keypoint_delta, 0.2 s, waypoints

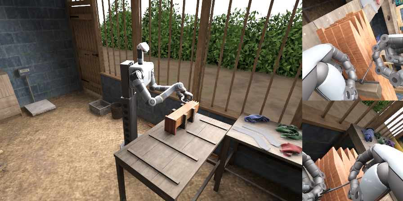R 416 840 1687, 10 99 -9, 100 -10 1, 0, tips 16 41 108, 24 49 109, 6 44 67, -13 40 59. L 365 871 1724, -36 -3 -93, -75 -59 30, 0, tips 15 -40 108, 24 -49 109, 6 -45 63, -14 -43 56. Base. Camera 1815, 0 44 90, 100 0 0

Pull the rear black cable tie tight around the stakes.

R500500500t503508496i499492494m500500497r500501499 L500500499499501501500501501t502509499i501488500m500501510r500501507 B500500500
